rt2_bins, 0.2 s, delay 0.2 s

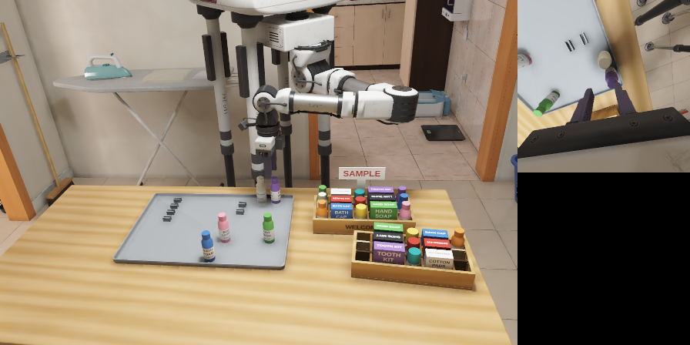R 386 -270 129, 1 -1 -100, -64 77 -1, 38. Base. Camera 1364 -864 759, -76 43 -49, 53 85 -7

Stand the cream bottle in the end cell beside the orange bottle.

0 122 126 125 128 128 128 168 128 128 128
